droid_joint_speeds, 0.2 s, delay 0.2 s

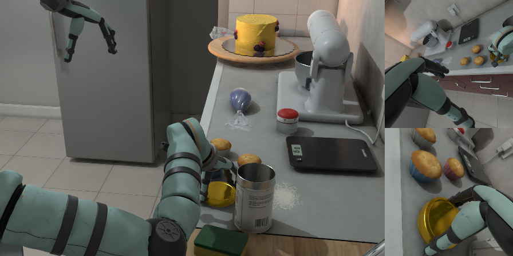R joints 59 44 -43 92 62 -90 77, 616 -176 14, 3 0 -100, 100 0 3, 80, tips 12 -10 103, 18 84 106, 3 82 106. L joints 139 48 -79 106 133 -108 124, 405 -9 343, 0 0 -100, -100 0 0, 81, tips 13 10 103, 18 -89 104, 3 -90 105. Torso joints 226. Camera -6 -886 636, 55 71 -44, 79 -61 0

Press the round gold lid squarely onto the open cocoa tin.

[0.23, 0.09, 0.12, 0.10, 0.38, -0.37, 0.11, 0.19, 0.000, 0.000, 0.000, 0.000, 0.000, 0.000, 0.000, 0.000, 0.000, 0.00, 0.00, 0.00, 0.01, 0.00, 0.00, 0.00, 0.00, 0.000, 0.000, 0.000, 0.000, 0.000, 0.000, 0.000, 0.000, 0.000, 0.000]
